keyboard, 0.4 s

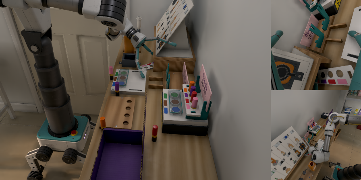R 141 579 985, 71 53 -47, -51 84 19, 175, tips 0 -124 183, 107 62 182, -108 62 182. Base. Camera 1486, 1 61 79, 100 -1 0

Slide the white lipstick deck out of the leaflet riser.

> a27 f5 w17 i4 e9 j7 x1
